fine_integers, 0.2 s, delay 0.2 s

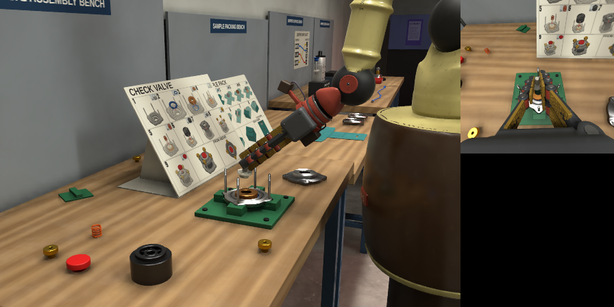R 460 11 119, 74 -24 -63, -30 -95 1, 11. Base. Camera 424 966 390, 8 -96 -26, -100 -8 0
45970,1074,11882,26875,-4152,12781,1092,0,0,0

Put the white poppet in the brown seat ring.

45768,1043,10537,26908,-4209,12750,0,0,0,0
